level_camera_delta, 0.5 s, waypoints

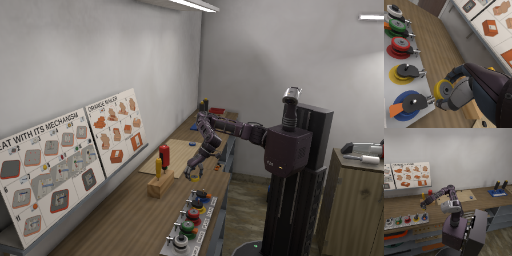R 40 687 1301, 0 100 0, -93 0 -37, 42, tips 13 10 104, 20 64 105, 5 65 105, -8 35 48, -18 34 43. Base. Camera 817, 1 32 95, 100 -4 0

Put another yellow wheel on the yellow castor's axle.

R523488392500504500485t501524495i499489498m499486496r500500500l500500500 B500500500
